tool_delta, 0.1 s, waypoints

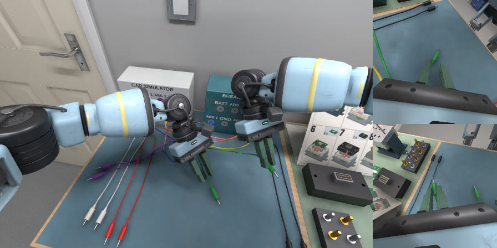R 212 401 253, 27 74 -61, -92 1 -39, 11. L 54 463 248, 41 74 -53, -79 1 -61, 23. Base. Head 0 46. Camera 515, 0 72 70, 100 0 0

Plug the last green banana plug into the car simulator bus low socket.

R500499500499500501489 L502500502499500501500
